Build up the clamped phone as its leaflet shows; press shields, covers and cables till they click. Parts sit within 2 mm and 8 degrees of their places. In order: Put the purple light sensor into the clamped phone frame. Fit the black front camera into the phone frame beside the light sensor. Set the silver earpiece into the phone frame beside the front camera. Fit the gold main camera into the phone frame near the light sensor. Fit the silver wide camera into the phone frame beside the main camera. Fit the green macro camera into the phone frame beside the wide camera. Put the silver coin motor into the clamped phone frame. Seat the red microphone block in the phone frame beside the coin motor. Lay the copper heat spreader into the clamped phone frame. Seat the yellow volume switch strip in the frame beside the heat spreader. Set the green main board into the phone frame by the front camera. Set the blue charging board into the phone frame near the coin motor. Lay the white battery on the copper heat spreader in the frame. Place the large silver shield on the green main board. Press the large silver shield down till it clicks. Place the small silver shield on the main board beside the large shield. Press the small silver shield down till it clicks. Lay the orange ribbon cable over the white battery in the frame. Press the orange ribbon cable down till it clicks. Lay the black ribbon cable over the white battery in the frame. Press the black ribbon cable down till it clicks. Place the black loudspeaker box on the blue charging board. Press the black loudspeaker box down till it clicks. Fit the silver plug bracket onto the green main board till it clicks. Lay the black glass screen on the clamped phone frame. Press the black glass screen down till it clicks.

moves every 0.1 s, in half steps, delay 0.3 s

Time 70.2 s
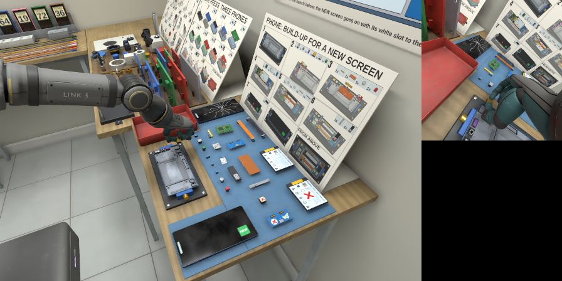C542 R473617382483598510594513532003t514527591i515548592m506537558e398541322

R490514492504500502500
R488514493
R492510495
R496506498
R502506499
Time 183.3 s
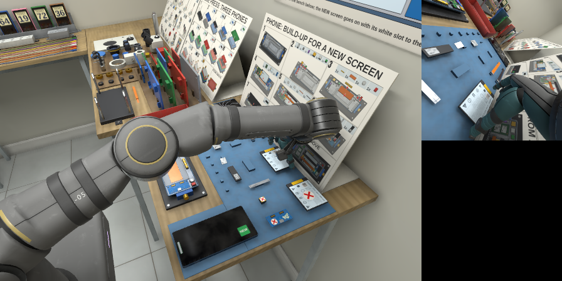C542 R541619368514599505461500592059t513490603i513588604m505536562e473565318

R488516500
R490522499
R493520500
R496514498
R499506498
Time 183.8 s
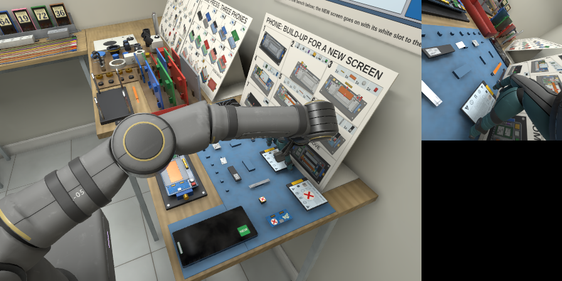C542 R539621369514599505461500592059t513490603i513588604m505536562e472564320

hold
hold
hold
hold
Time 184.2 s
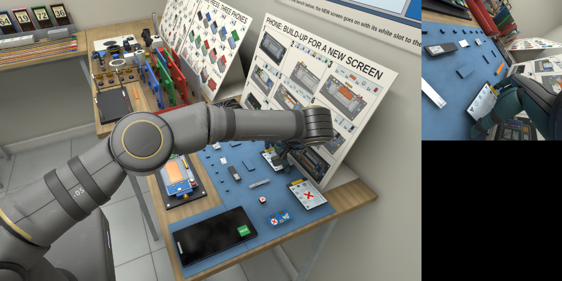C542 R539623369514599505461500592055t513494604i513585605m505536562e471565321

Rt500505501i500496501
hold
Ri500494501
Ri500497501
Rt500507502i500493502m500500499
Rt500512502i500490502m500500497
Rt500513502i500488502
Rm500500497
R500496500m500500497
